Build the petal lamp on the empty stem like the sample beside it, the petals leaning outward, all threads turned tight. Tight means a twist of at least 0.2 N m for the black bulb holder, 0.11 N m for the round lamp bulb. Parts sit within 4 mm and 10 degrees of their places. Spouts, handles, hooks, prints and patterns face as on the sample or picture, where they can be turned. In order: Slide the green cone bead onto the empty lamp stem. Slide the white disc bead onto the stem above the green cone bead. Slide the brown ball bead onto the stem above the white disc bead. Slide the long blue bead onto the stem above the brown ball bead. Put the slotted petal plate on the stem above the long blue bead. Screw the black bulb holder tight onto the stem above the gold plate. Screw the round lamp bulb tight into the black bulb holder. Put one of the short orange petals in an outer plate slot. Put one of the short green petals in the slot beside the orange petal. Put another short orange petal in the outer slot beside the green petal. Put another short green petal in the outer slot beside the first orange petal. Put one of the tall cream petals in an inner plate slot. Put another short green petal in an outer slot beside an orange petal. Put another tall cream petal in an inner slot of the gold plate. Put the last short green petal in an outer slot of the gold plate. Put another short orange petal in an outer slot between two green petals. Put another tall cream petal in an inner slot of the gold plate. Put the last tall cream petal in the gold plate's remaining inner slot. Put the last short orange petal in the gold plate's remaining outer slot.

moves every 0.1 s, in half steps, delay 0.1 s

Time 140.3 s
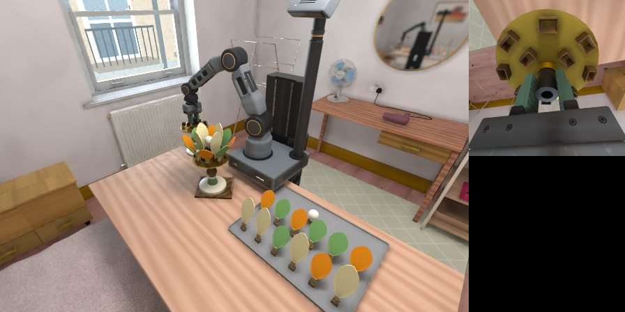C532 R441640567500600500426501433029e502547528

R500500500500592500500
R500500500500610500500
R502500501500610500500
R502500501500610500500
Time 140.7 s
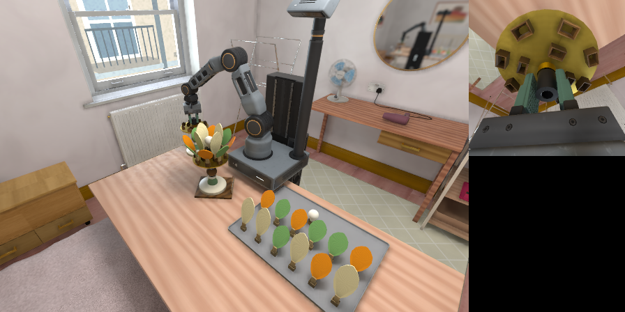C532 R441640567500600500400500492029e502547528

R502500501500612500500
R502500501500612500500
R504500500500610500500
R504500500501610498500
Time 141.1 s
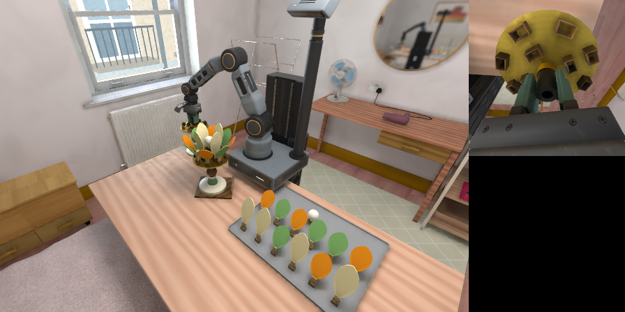C532 R440640567499600499427500568029e503547528

R504500500501610498500
R504500500501610498500
R504500500501610498500
R505500498501610498500
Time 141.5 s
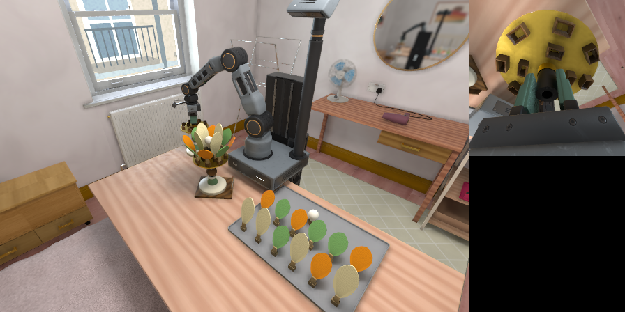C532 R440640568499600500501500600029e503547528

R505500498501612498500
R505500498501612498500
R505500498501610498500
R503500497501610498500
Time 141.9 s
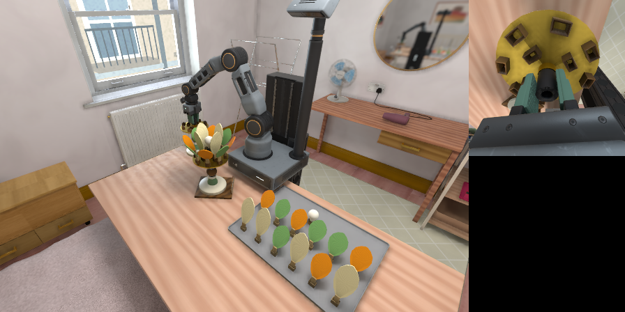C532 R440640568498600500575501566029e503547528

R504500495500610500500
R504500495500610500500
R503500497498610499500
R501500496498610499500
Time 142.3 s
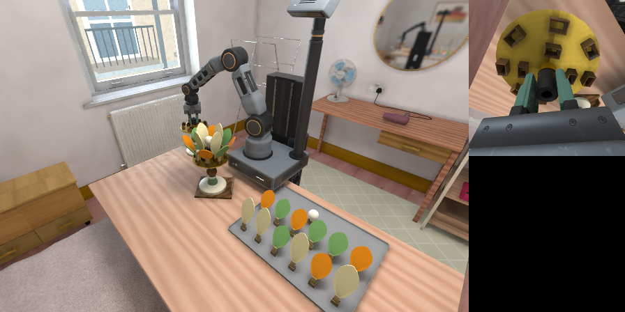C532 R441640568499600501599501489029e503547528

R501500496500612500500
R501500496500612500500
R501500496500610500500
R501500496500610500500
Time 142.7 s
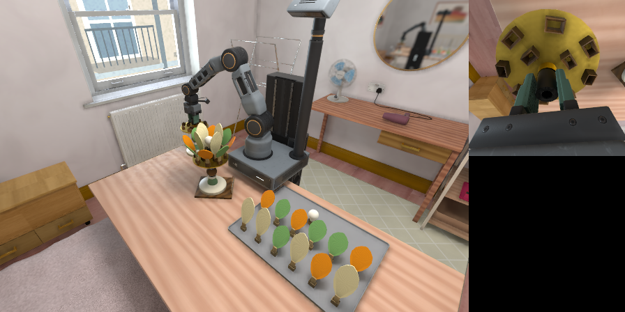C532 R441640568500600501558501418029e503547528

R499500497500610500510
R499500497500610500509
R499500497500602500500
R499500497500564500500
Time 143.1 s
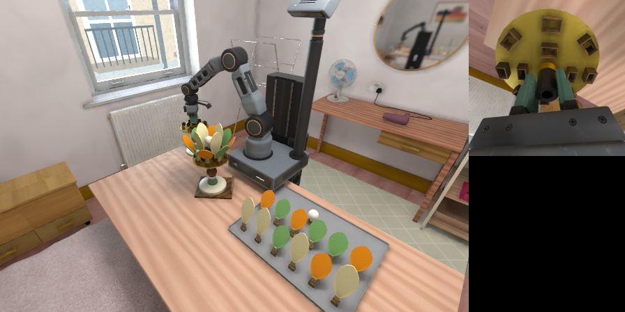C532 R441640568500600501480501402029e502547528

R500500500500524500500
R500500500
hold
hold
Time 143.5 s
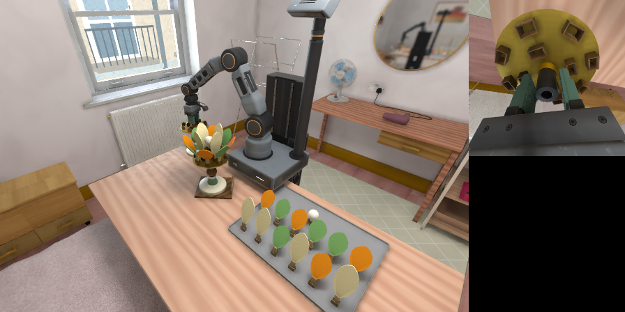C532 R441640567500600501461501408038e502547528

hold
R500500500500454500500
R500500500500406500500
R500500500500390500500
R500500500500390500500
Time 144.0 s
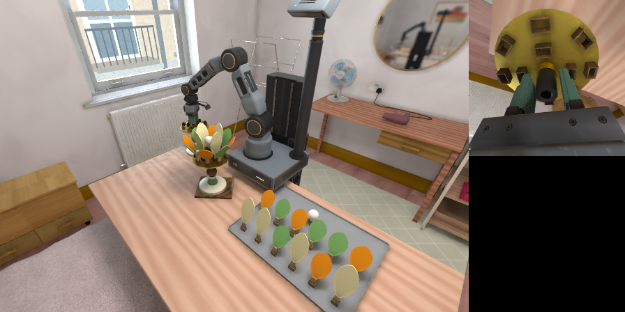C532 R441641567500600501505501400038e503547528

R500500500500390500500
R500500500498390499500
R500500500498390499500
R500500500500388500500
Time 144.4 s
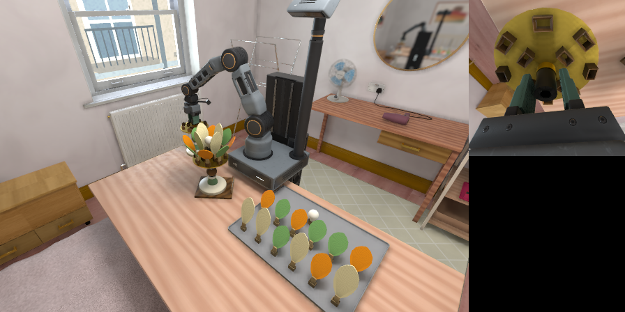C532 R441641567500600501577501436038e503547528

R500498500500388500500
R500498500500390500500
R500500500500390500500
R500500500500390500500
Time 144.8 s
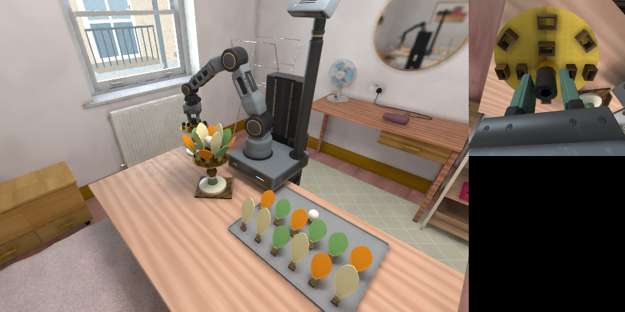C532 R441640567499600501599501514038e503547528

R500500500498390499500
R500500500498390499500
R500500500500390500500
R500500500500390500500
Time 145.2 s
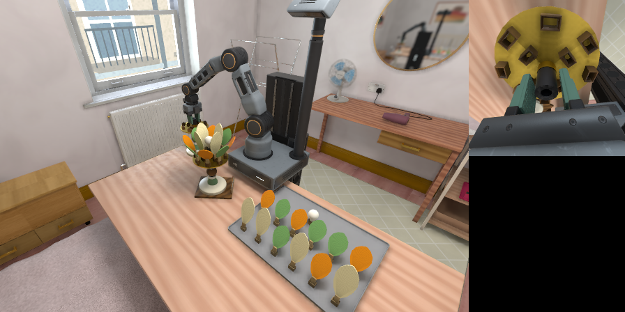C532 R441640567499600500556501583038e503547528

R500500500500388500500
R500500500500388500500
R500500500500390500500
R500500500500390500500
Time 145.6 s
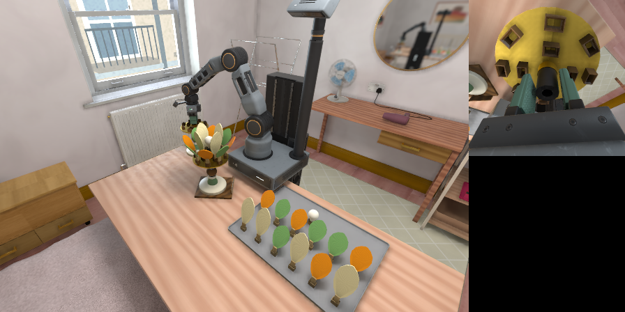C532 R441640567499600500476500597038e503547528

R500500500500390500500
R500500500500390500500
R500500500498390499500
R500500500498390499500
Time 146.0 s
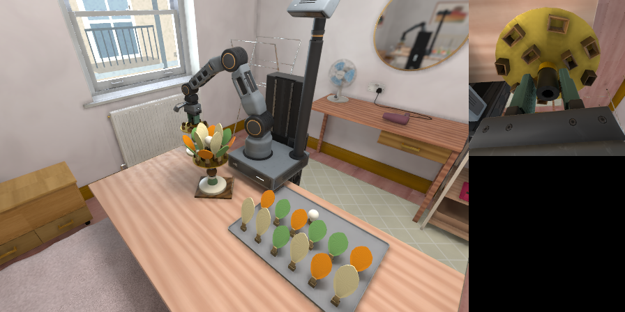C532 R441640567500600500412500548038e502548528

R500500500500390500500
R501500498500388500500
R501500498500388500500
R500500500499398502500
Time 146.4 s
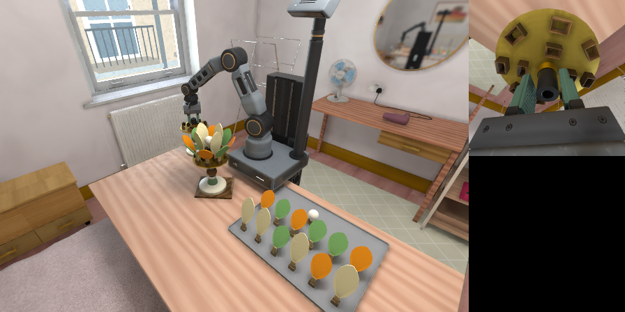C532 R441641567501600500406501466038e502547528

R500500500500436500500
hold
hold
R500500500500500500463
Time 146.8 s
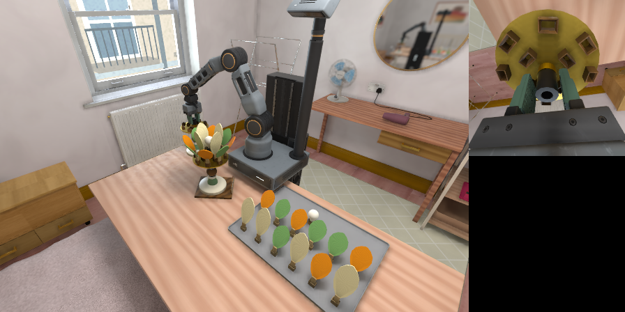C532 R441641567501600501426501433038e502547528

hold
hold
hold
hold
hold
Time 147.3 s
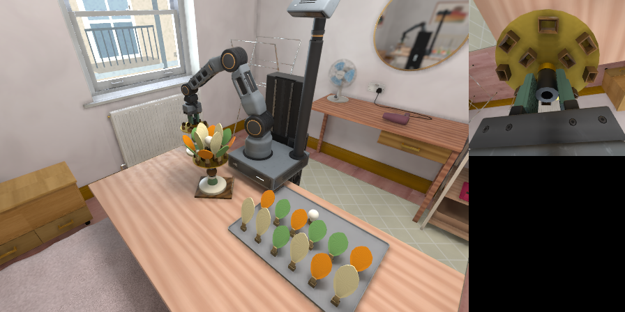C532 R441641567501600500426501433028e502547528

hold
hold
R500498500500542500500
R500500500500582500500
R500500500500596500500
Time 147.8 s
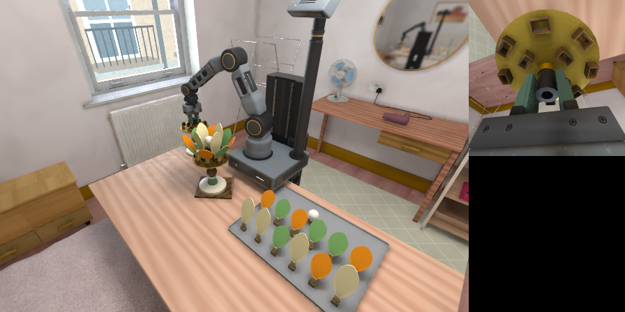C532 R441641567501600500409501458028e502548528

R502500501500598500500
R502500501500600500500
R502500501500598500500
R502500501500598500500
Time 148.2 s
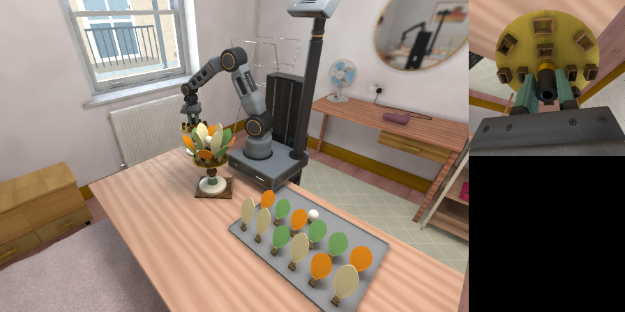C532 R440641567500600499405500530028e502548528

R502500501500598500500
R504500501500598500500
R504500500500598500500
R504500500501598498500
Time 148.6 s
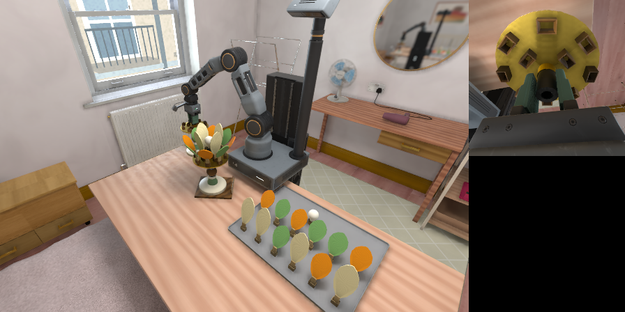C532 R440641567499600499450501587028e502548528

R504500500501598498500
R504500500501598498500
R505500498501594498500
R501500498500472500500
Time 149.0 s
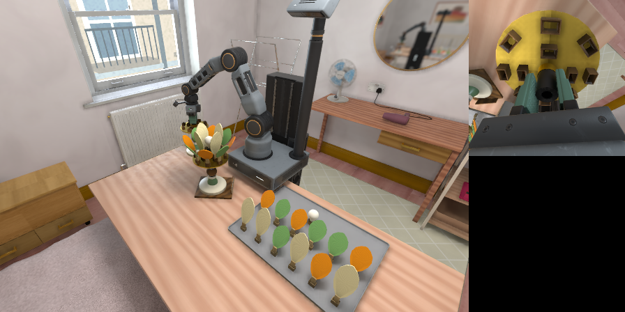C532 R441641568499600499519501598028e503547528

R498500499
hold
hold
hold
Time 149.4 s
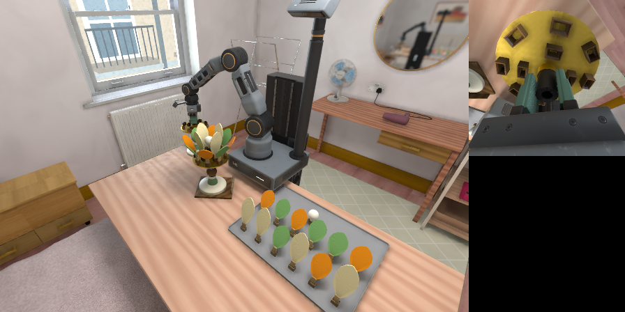C532 R441641567499600499491501600028e502547528

R497506501
R497512501
R497514501500506500500
R497514501500516500500
R496514500500522500500
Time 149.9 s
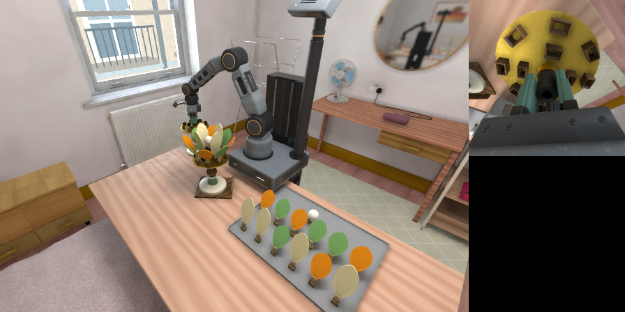C532 R441641567499600499496501600028e502547528

R496514500500524500500
R496514500500520500500
R496514500500514500500
hold
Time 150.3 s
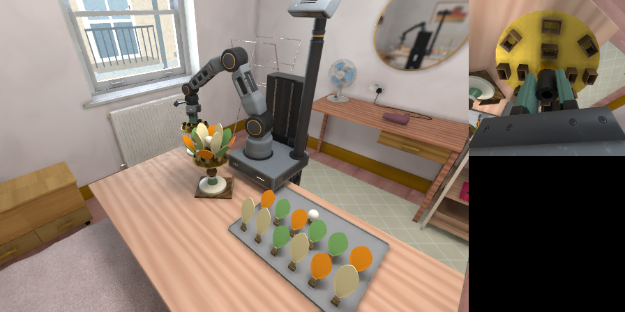C532 R441641567499600499508501600028e502548528

hold
R497502501500500500500
hold
hold
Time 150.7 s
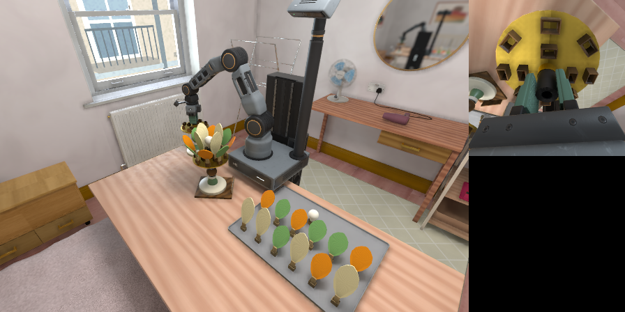C532 R441641567499600499509501600028e503547528

hold
R500500500
hold
hold
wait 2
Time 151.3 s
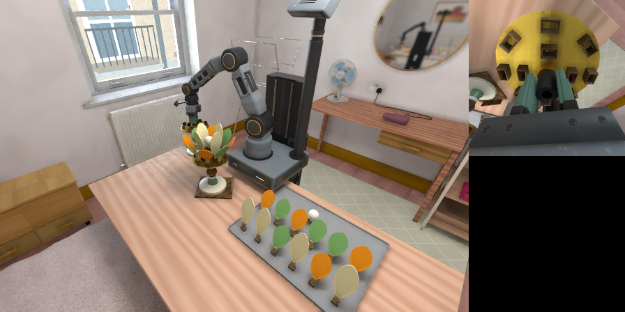C532 R441641567499600499509501600028e503547528

hold
hold
hold
hold
R500500500500500500516
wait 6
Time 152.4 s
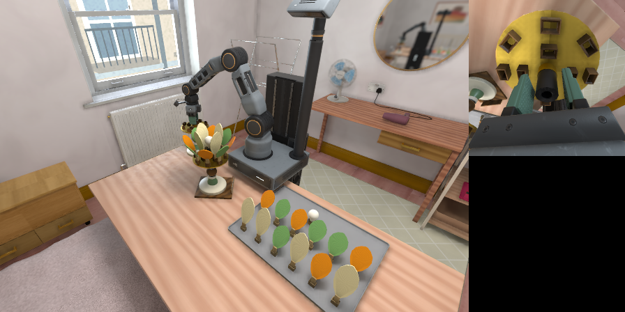C532 R441641567499600499509501600044e503547528

hold
R500494500500502500500
R497484501500504500500
R496470500
R499454497
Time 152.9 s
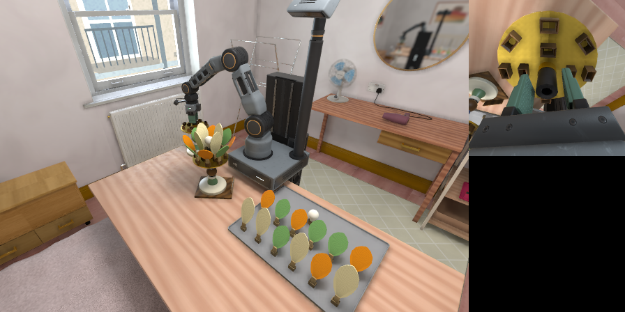C532 R440637568499600499510501599044e504547528

R505448491501498498500
R516456480504494495500
R527466463506490489500
R540466445508486484500
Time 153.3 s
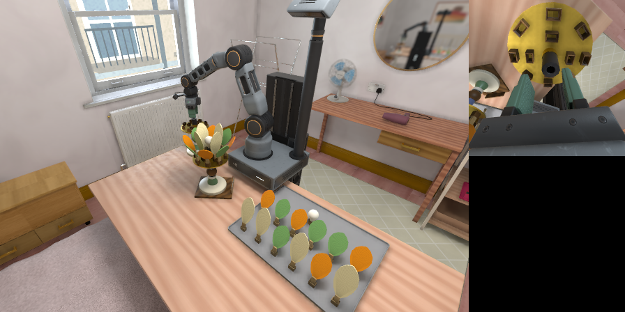C532 R444627563503600502506498600044e509544523

R551462432510482480500
R557460423513480477500
R560460420513480477500
R560460420511480476500
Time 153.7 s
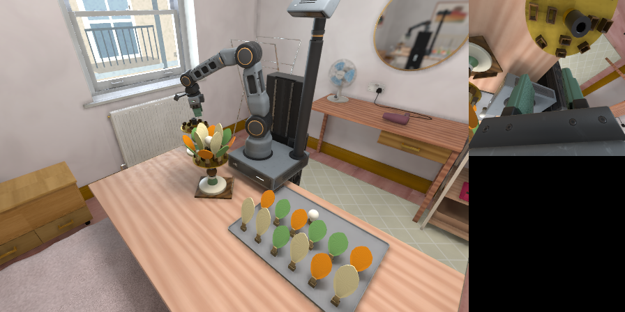C532 R455619547517598512491489599044e521540513

R562462421511478476500
R562466421510478480500
R564472419508480484500
R568478421505480487500
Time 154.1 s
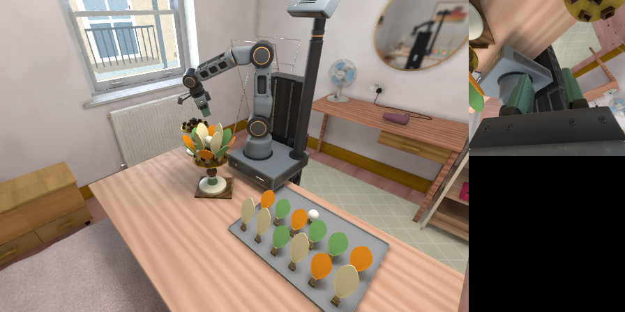C532 R469611529528593524473484595044e535539509

R571484420502480488507
R571490420501480492500
R570498422500480496500
R572504422498482499500
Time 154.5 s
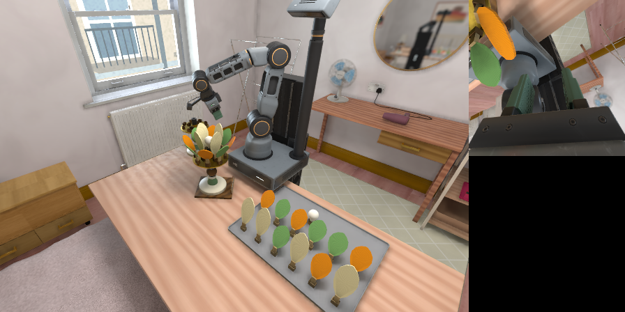C532 R484609512528591530458483589049e550541513

R574508423495482502500
R576512424494482504500
R575516426493482506500
R574522427491482507500
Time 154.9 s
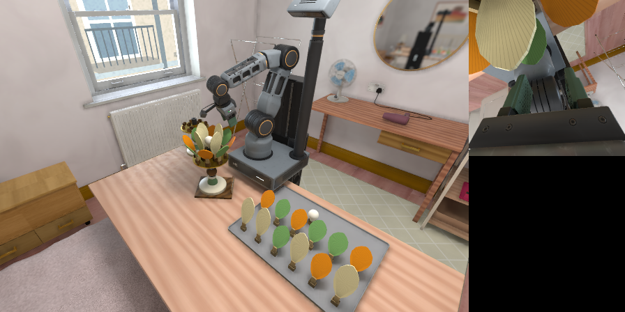C532 R501611496520593531447483583051e558546528

R574524427489484507500
R574526427488484508500
R574530427488484508500
R575532426489484507500
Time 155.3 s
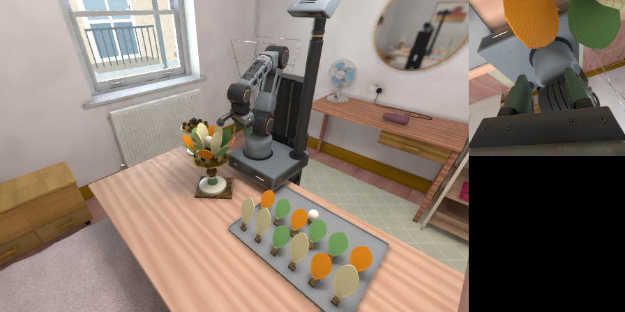C532 R517617480509596527437485576051e547547541

R575534426490484505500
R574534427490484505500
R575536430488484504500
R575540430488484504500
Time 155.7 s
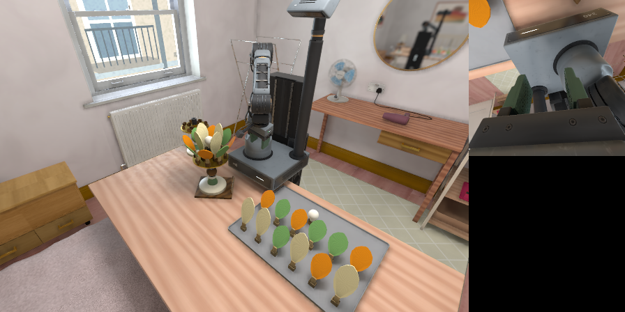C532 R533624465502598521429487569051e532543532

R574542427489484502500
R572546427489484500500
R572548429489484500500
R571550430490484498500
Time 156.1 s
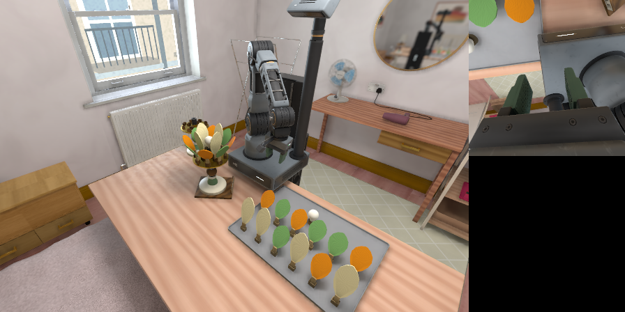C532 R549634450497599514421489560051e531539512

R570552432491484496500
R570554432491484496500
R568556432491486496500
R568558432491486496500
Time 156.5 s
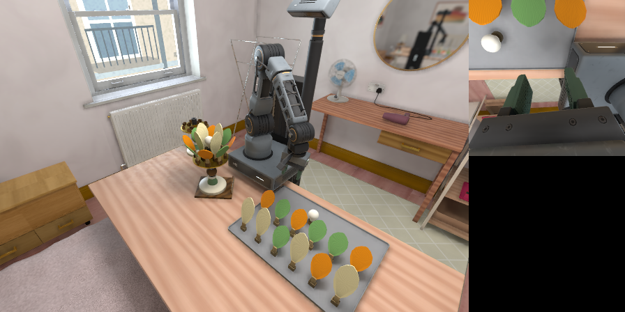C532 R564646435497600508414494551051e539542491

R568558432491484496500
R569558434491484496500
R563556440493486495500
R548550452493490495500
